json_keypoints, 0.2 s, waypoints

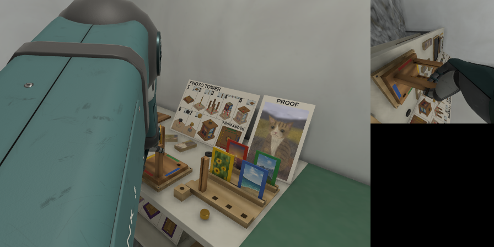R 225 -761 142, -38 -65 -66, 85 -52 2, 15, tips 15 30 124, 20 60 126, 4 60 125. Base. Camera 24 -90 535, 15 -91 -39, -98 -18 5
{"arm": {"points": [270.8, -683.0, 220.9, 209.9, -751.6, 141.8, 239.5, -769.9, 142.4], "thumb": [15.0, 30.3, 124.3], "index": [20.5, 59.9, 125.7], "middle": [3.8, 60.3, 124.7]}, "base": [0.0, 0.0, 0.000]}

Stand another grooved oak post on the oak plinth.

{"arm": {"points": [271.0, -682.8, 218.9, 202.7, -746.7, 139.6, 246.5, -773.8, 140.3], "thumb": [14.9, 20.3, 124.6], "index": [20.5, 72.8, 126.0], "middle": [3.8, 70.8, 124.9]}}
